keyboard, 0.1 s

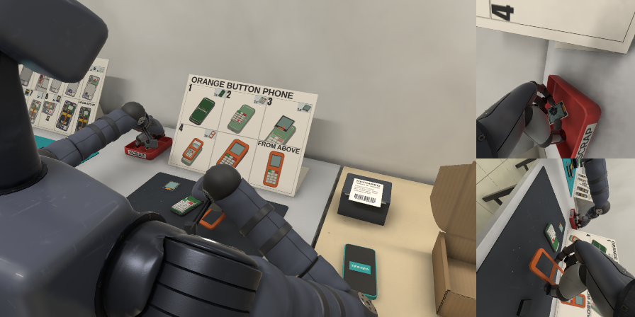R -23 519 726, 40 79 46, -75 0 66, 27, tips 14 17 124, 16 74 125, 6 45 63, -10 43 56, -22 41 51. L -296 560 1155, -43 81 40, -68 0 -73, 17, tips 17 -24 107, 17 -69 108, 6 -45 64, -10 -42 57, -21 -41 52. Base. Camera 575, 2 47 89, 100 -4 0

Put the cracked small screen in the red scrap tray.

R> x15 L> f3 x15
